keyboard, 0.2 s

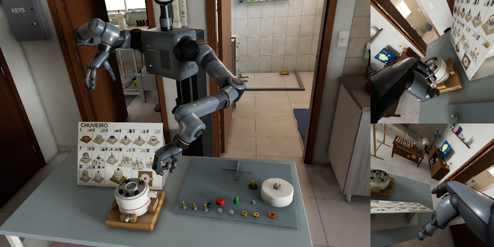R -409 426 1217, 0 100 0, -67 0 -75, 96, tips 17 -13 122, 29 106 123, 6 107 125, -18 107 121. L -133 690 894, -6 100 0, 99 6 12, 22, tips 17 -27 124, 25 -66 125, 6 -66 125, -13 -40 67. Camera 1717, -4 48 88, 100 8 0

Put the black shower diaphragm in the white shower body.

L> d47 f10 w9 i1 q4 l1
